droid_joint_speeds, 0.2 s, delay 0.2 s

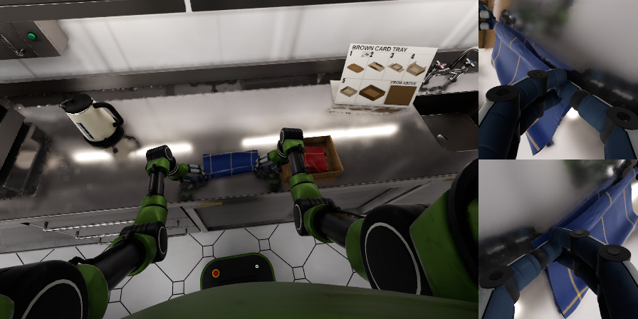R joints 7 15 65 6 -89 -85, 536 -165 29, 4 72 -69, 25 66 70, 0, tips 0 -5 146, 12 2 147, -12 4 148. L joints 1 15 63 13 -86 -82, 532 93 28, 3 -79 -62, -23 59 -77, 0, tips 0 7 145, 12 -1 147, -12 -3 148. Torso joints 840. Base. Camera 100 -10 928, 48 -7 -88, -15 -99 0

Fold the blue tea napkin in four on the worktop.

[-0.06, -0.03, 0.11, -0.14, -0.03, 0.04, 1.00, 0.000, -0.084, 0.023, 0.000, 0.085, 0.017, 0.000, 0.078, 0.015, -0.05, -0.05, 0.13, -0.12, -0.02, 0.03, 1.00, 0.000, 0.075, 0.021, 0.000, -0.083, 0.016, 0.000, -0.081, 0.014, 0.000, 0.000, 0.000, 0.00]
